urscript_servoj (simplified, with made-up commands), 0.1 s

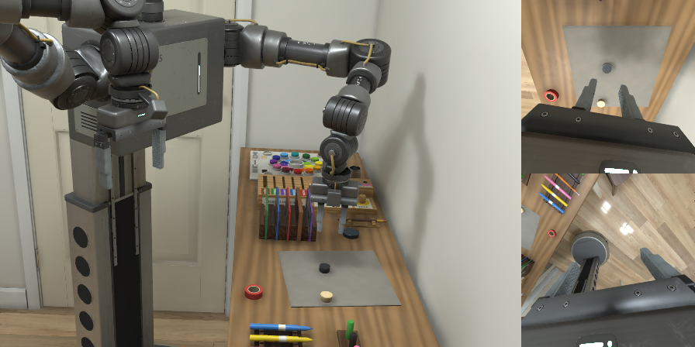R joints 148 53 -123 136 -78 34 167, 361 -348 406, 0 0 -100, 0 -100 0, 110. L joints 90 24 -109 106 -72 -5 110, 478 176 129, 0 0 -100, 87 49 0, 41. Torso joints 813. Base. Camera 1106 -1029 833, -53 75 -39, 81 59 5
right: servoj([2.5905, 0.9259, -2.1490, 2.3756, -1.3616, 0.5928, 2.9084])
right: rq_move(0)
left: servoj([1.5760, 0.4262, -1.9056, 1.8554, -1.2545, -0.0852, 1.9222])
left: rq_move(161)
set_torso([0.813])
set_base([0.000, 0.000, 0.0000])

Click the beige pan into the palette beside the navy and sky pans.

right: servoj([2.5886, 0.9266, -2.1501, 2.3753, -1.3612, 0.5915, 2.9082])
left: servoj([1.5543, 0.2874, -1.8938, 1.6713, -1.2468, -0.0533, 1.8337])
